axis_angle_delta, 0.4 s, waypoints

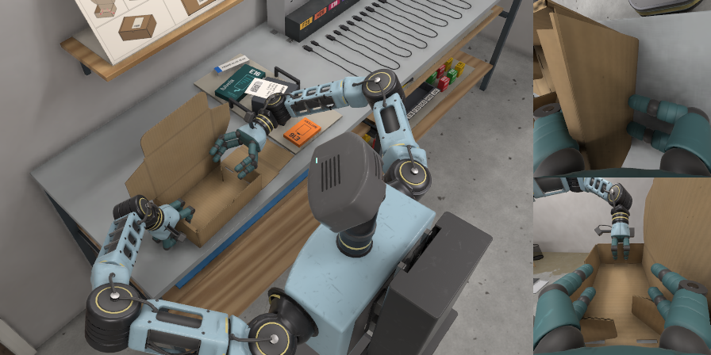R 513 -107 95, 0 98 -18, 100 0 0, 76, tips 19 -46 131, 19 46 131, -19 46 131, -19 -47 131. L 508 85 10, 1 -50 -87, -1 87 -50, 11, tips 19 14 107, 19 -14 107, -19 -14 107, -19 13 106. Base. Camera -169 466 1122, 43 -46 -78, -76 -65 -3

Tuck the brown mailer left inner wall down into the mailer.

right position: 0.0 0.0 -0.2; rotation: 0.74 0.64 0.22 0.9; gripper: 7.5; thumb: 0.0 0.1 0.0; index: 0.0 0.0 0.0; middle: 0.0 0.1 0.0; ring: 0.0 0.1 0.0
left position: -0.3 -0.2 -1.5; rotation: -0.99 0.09 -0.11 1.7; gripper: 0.0; thumb: 0.0 -0.4 -0.2; index: 0.0 0.6 -0.4; middle: 0.0 0.4 -0.3; ring: 0.0 -0.6 -0.2
base: 0.0 0.0 0.0
